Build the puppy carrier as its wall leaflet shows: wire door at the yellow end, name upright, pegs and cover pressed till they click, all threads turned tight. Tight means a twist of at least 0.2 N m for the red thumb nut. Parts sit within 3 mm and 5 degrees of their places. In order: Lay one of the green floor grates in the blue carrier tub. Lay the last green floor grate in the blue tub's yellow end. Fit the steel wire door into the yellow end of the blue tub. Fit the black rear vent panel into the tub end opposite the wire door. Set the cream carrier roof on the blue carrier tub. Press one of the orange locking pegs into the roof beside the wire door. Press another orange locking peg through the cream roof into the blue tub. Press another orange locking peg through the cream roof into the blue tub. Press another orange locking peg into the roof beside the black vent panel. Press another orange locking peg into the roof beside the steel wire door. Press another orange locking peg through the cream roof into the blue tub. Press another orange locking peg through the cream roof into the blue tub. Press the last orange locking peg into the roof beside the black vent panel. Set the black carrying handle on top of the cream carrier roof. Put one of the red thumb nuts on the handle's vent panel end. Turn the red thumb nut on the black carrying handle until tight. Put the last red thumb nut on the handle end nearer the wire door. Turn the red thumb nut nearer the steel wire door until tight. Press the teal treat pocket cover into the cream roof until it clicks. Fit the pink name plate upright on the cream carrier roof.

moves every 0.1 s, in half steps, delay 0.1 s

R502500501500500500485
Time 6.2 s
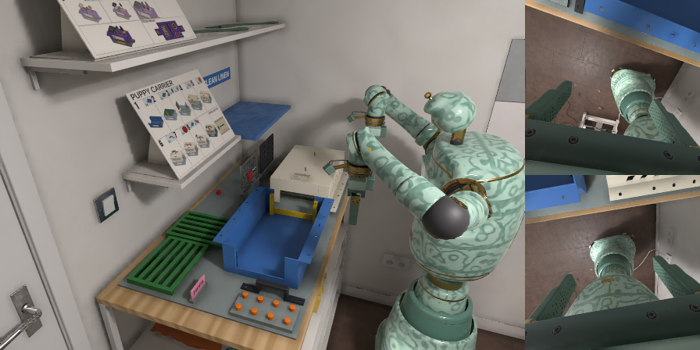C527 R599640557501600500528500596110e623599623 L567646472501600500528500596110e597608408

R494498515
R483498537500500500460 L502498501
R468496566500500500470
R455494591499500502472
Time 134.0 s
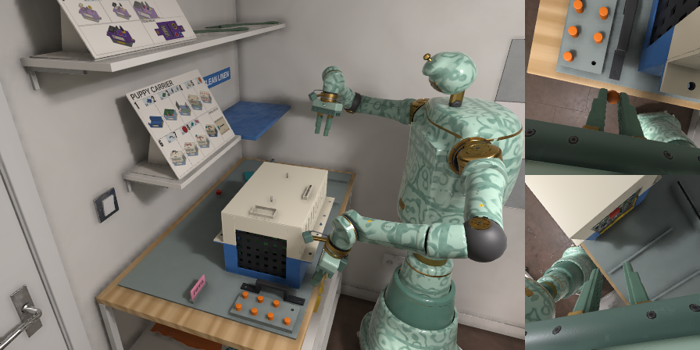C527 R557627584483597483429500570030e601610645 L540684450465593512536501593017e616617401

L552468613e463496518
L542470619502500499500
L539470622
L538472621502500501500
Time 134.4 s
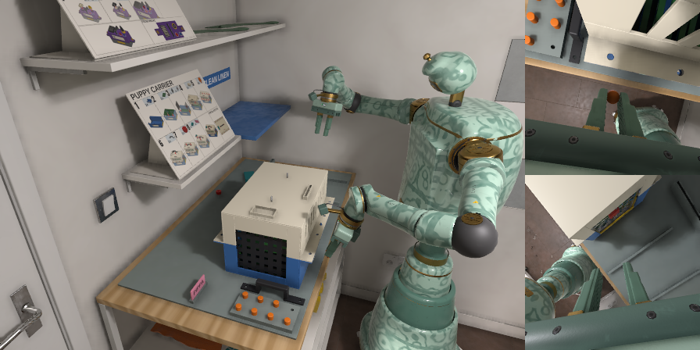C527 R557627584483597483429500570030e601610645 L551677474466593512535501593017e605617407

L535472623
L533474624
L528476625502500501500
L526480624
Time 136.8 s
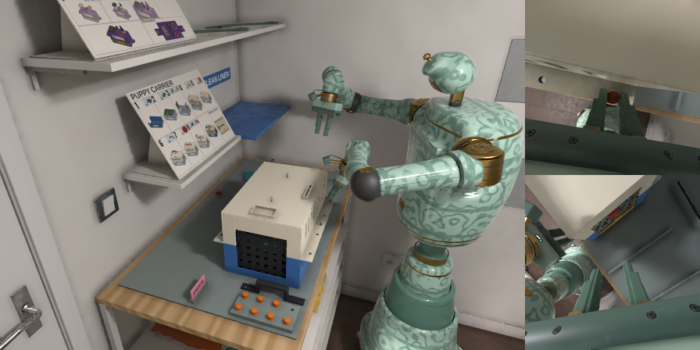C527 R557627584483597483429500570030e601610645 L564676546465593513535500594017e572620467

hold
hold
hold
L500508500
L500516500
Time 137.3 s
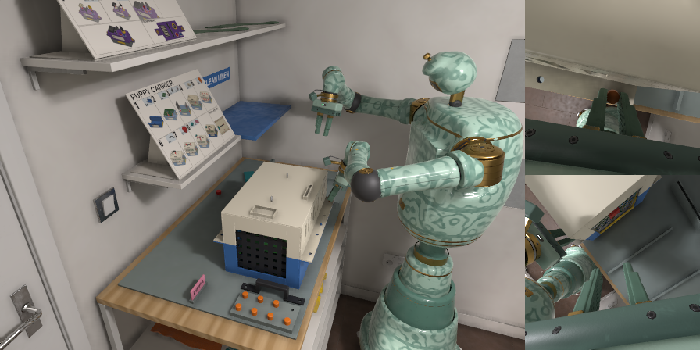C527 R557627584483597483429500570030e601610645 L564677546465593513535500594017e572620467

L500520500
L500518500
L500520500
L500522500
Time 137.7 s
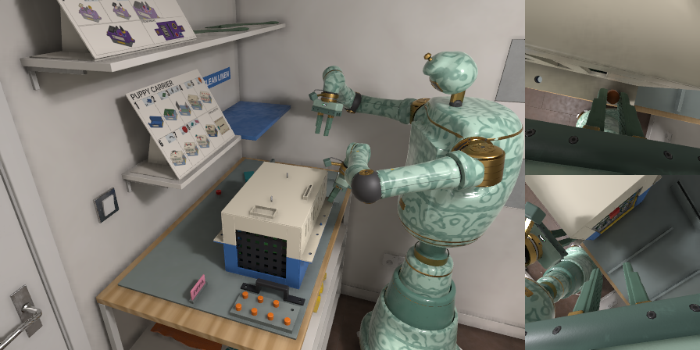C527 R557627584483597483429500570030e601610645 L564678546464592513535500594017e572621467

hold
L501516498
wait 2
L501508498
L501502498
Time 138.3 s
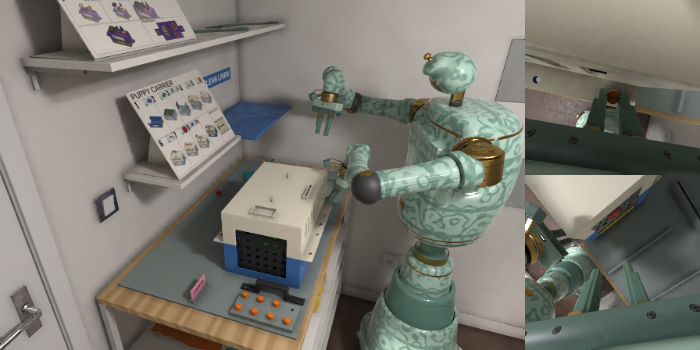C527 R557627584483597483429500570030e601610645 L564679546464592513535500594017e572622467

hold
hold
L501500498500500500500
hold
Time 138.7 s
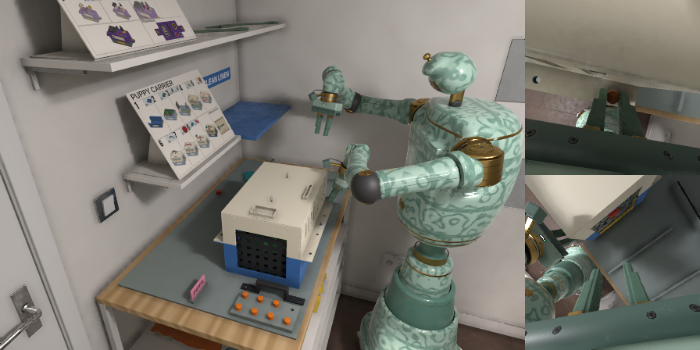C527 R557627584483597483429500570030e601610645 L564679546465593513535500594017e572621467

L501500498500500500514
hold
L502500501
L502500501
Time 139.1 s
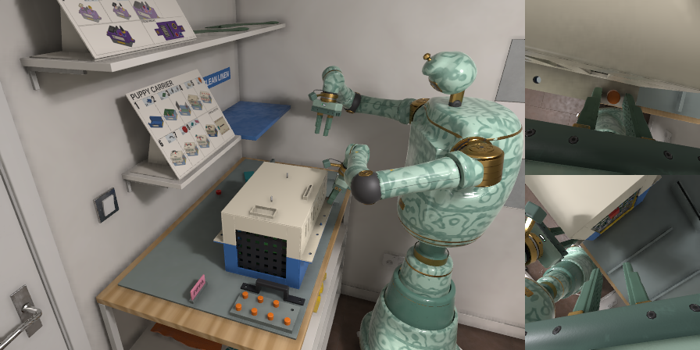C527 R557627584483597483429500570030e601610645 L564679546465593513535500594031e572622467

L502496501
L507476496
L514456489
L507458460500502500500
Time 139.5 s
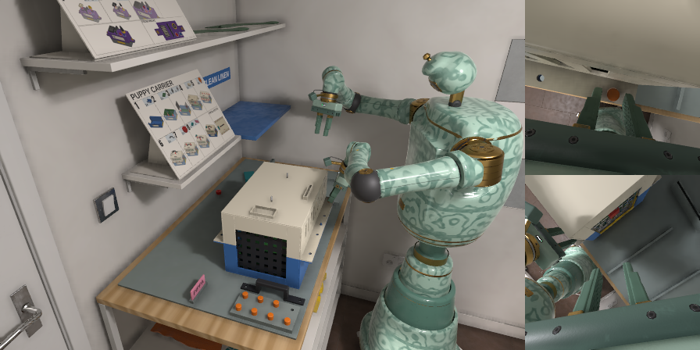C527 R557627584483597483429500570030e601610645 L565674545465593513535500594031e572618466

L496470428
L480484398
L466496382
L458500373502502501500
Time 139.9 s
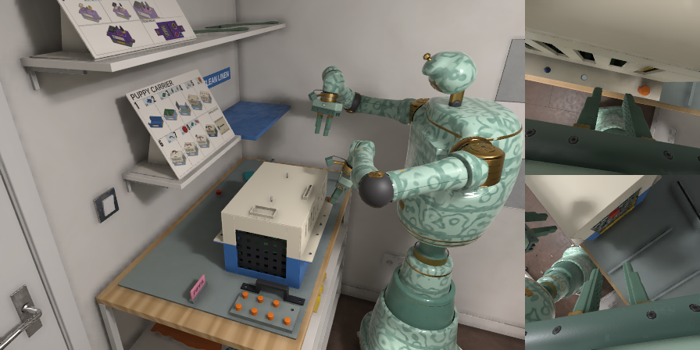C527 R557627584483597483429500570030e601610645 L561670525465593514536499593031e576615445

L455500374
L457502377
L457500377500500500500
L456500379
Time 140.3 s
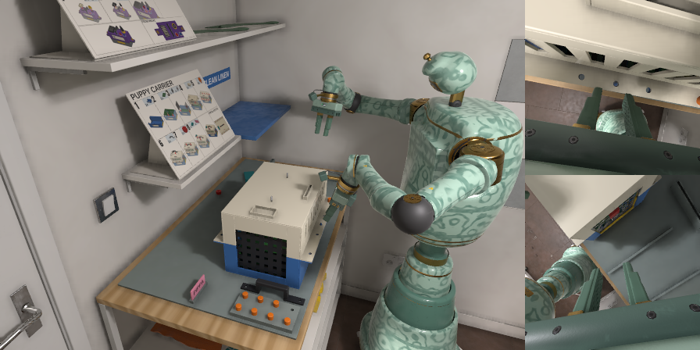C527 R557627584483597483429500570030e601610645 L551670498465592516537498593031e591616419

L454500378502502501500
L456502379
L456502379502502501500
L454506380504502501500
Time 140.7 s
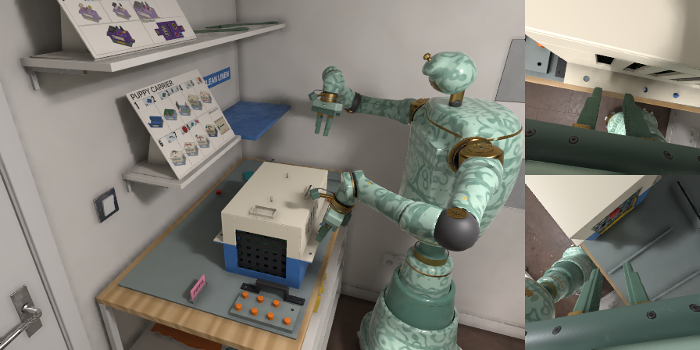C527 R557627584483597483429500570030e601610645 L541671471465592518538496592031e607615406

L451512382504502501500
L449528389504502501500
L443546404501502502500
L432566426
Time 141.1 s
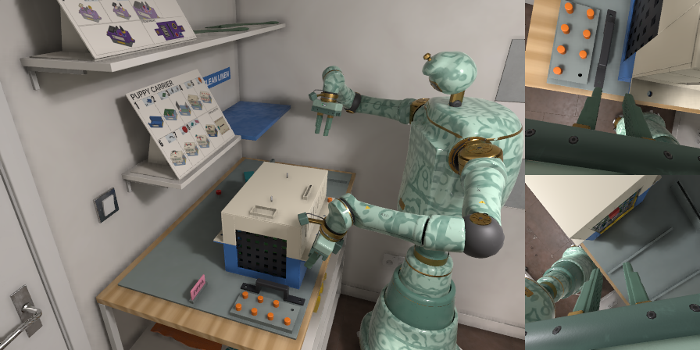C527 R557627584483597483429500570030e601610645 L529677447464591522539493592031e612616402

L423578450496500499500
L424578482492498498500
L431570507488496499500
L447552518490496499500
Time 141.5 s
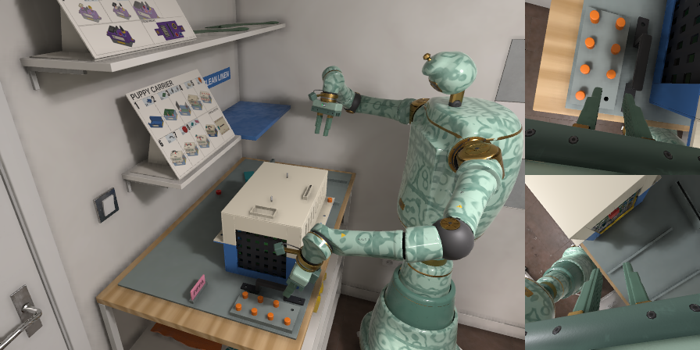C527 R557627584483597483429500570030e601610645 L512693441465592518538496593031e600625413

L466534517492498500500
L485516510
hold
hold
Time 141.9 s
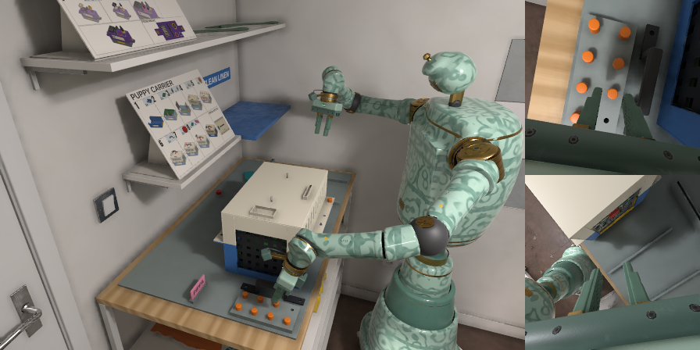C527 R557627584483597483429500570030e601610645 L508697443466593514537499593031e595627418

hold
hold
hold
L501508502
L501520502
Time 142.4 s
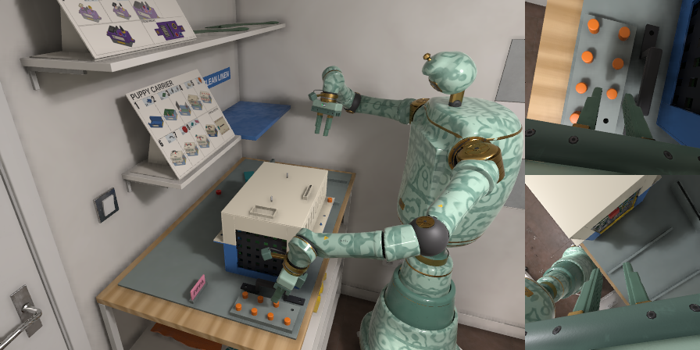C527 R557627584483597483429500570030e601610645 L508698443465593514537500593031e595628418

L501530502
L499532502
L501526502
L502514501
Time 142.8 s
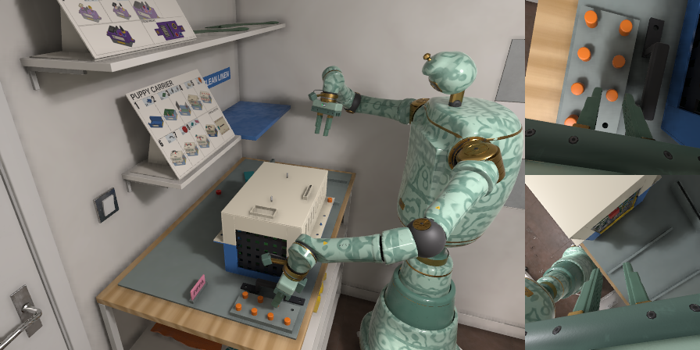C527 R557627584483597483429500570030e601610645 L508704444466593514537500593031e594631421

L500508500
L500504500
hold
L502500501499500502469
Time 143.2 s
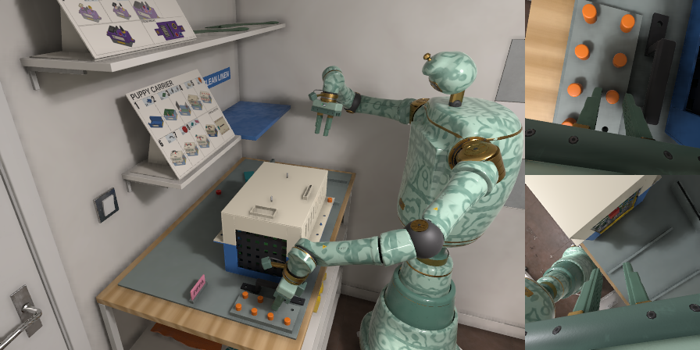C527 R557627584483597483429500570030e601610645 L508706444465593514537500593031e594632421

hold
hold
hold
hold
hold
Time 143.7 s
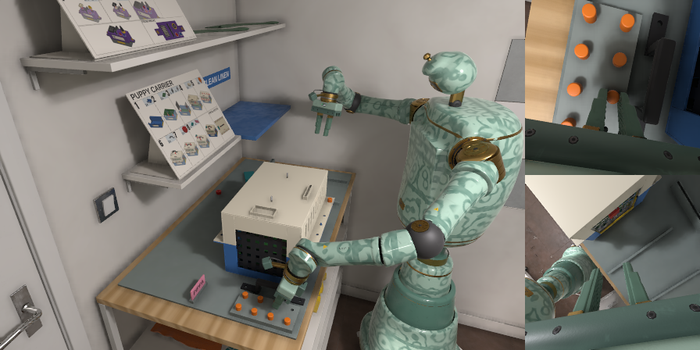C527 R557627584483597483429500570030e601610645 L508706444465593514537500593017e594632421

L500478500501498498500
L502454501
L516440494502500501500
L533432487506502502500e532460453
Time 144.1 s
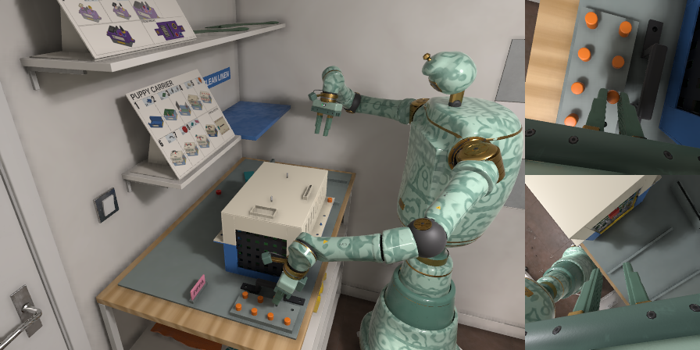C527 R557627584483597483429500570030e601610645 L509698443465593514536500593017e596628417

L558422486508504502500
L577416493510504503500
L582412520
L575418549
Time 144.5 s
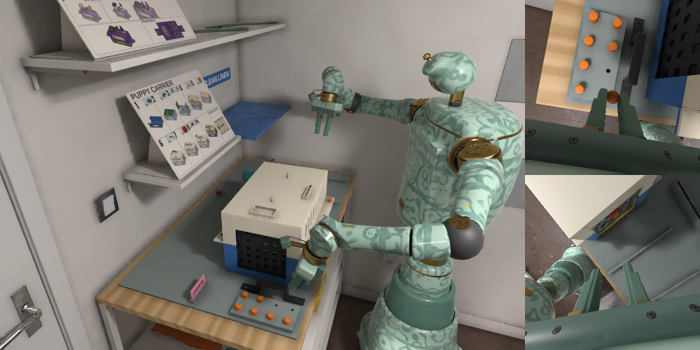C527 R557627583483597483429500570030e601610645 L524681443463591519538496592017e610618404

L566426575498500499500
L559440592496498499500
L553460603497498497500
L550478615497498497500
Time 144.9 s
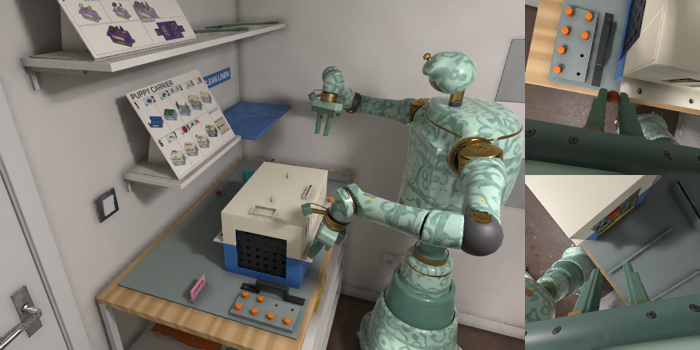C527 R557627584483597483429500570030e601610645 L537668461463592517537498593017e611614403

L546490620
L546496622499500498500e434500547
L545500624499500498500
L542504621
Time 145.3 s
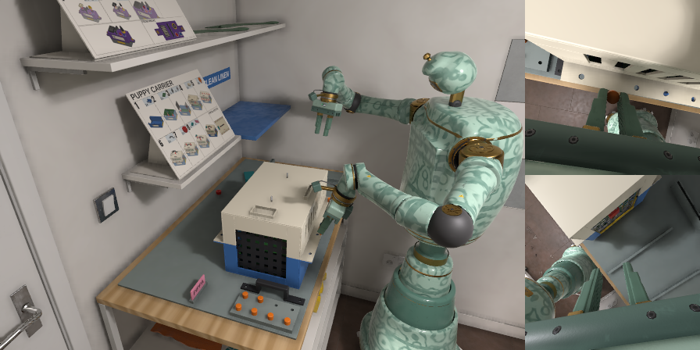C527 R557627584483597483429500570030e601610645 L547667487465593514536499593017e597615413

L537508617500498500500
L530512611
L523516598
L518518582
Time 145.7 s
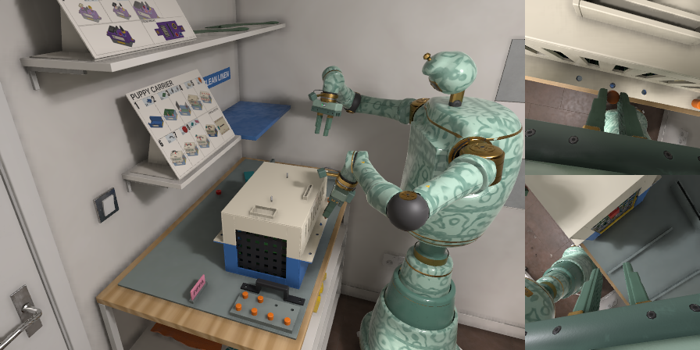C527 R557627584483597483429500570030e601610645 L554670511465593513535500594017e582617432

L511514562
L509510542500500500500
L505504520
L503500505
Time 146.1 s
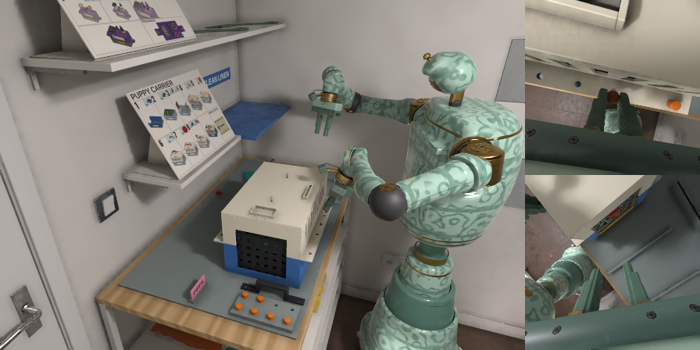C527 R557627584483597483429500570030e601610645 L556672521465593513535500594017e577618441

hold
hold
L496510501
L493520502
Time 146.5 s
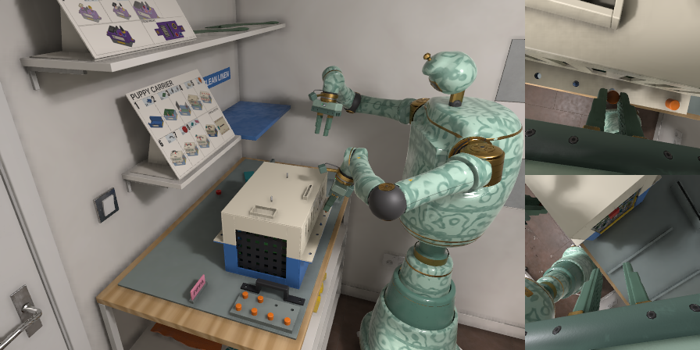C527 R557627584483597483429500570030e601610645 L556673521465593513535500594017e578619441

L496516501
L498508499
L501510498
L502514501
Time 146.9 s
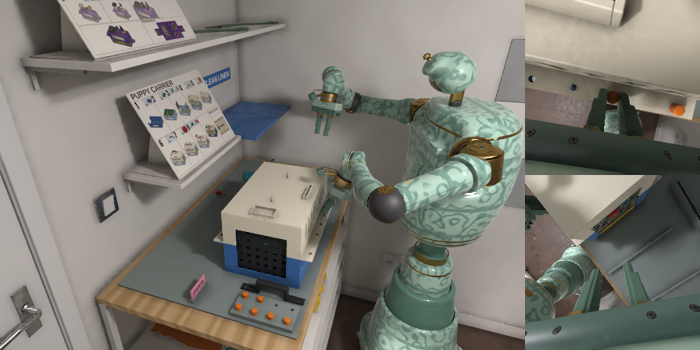C527 R557627584483597483429500570030e601610645 L555676521465593513535500594017e578621442

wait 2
L501502498
hold
L501504498
L501510498
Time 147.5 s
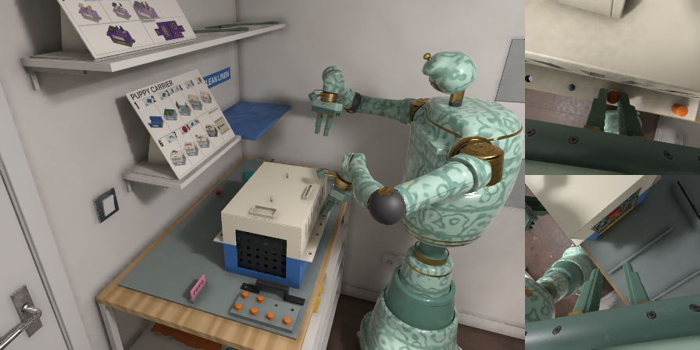C527 R557627584483597483429500570030e601610645 L555677521465593514535500594017e578621441

L501516498
L502518499
L502522499
L501522498
